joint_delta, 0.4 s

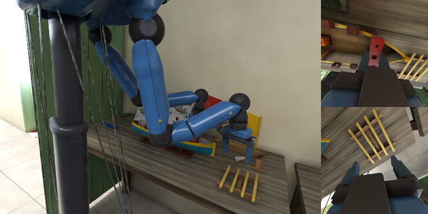R joints 27 6 115 0 -113 -27, 433 -398 162, 13 -7 -99, 0 -100 7, 94. L joints -40 30 74 0 -103 62, 486 -126 127, 1 0 -100, 37 -93 0, 31. Torso joints 764. Base. Camera -250 -749 529, 59 77 -26, 80 -59 7

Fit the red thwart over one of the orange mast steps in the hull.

R500501499500500500500 L500499485500516500469 B500500500
